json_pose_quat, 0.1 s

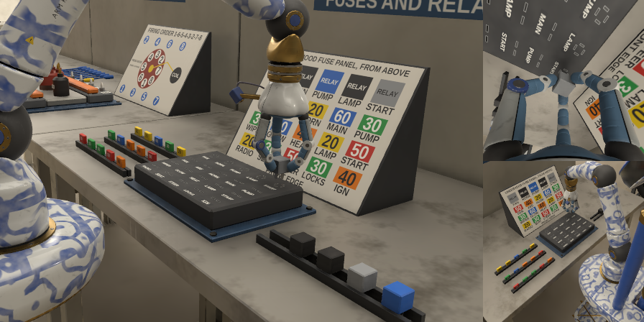R 508 -145 971, 0 -1 -100, 100 0 0, 26, tips 0 -20 145, 20 10 146, -19 10 146. Base. Camera -113 -846 1258, 58 76 -29, 80 -60 3
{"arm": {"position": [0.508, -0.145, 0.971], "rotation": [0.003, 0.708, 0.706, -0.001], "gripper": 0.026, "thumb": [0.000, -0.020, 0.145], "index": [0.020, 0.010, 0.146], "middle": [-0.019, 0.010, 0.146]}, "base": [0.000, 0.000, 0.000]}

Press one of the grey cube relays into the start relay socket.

{"arm": {"gripper": 0.012, "thumb": [0.000, -0.012, 0.142], "index": [0.005, 0.004, 0.139], "middle": [-0.003, 0.004, 0.138]}}
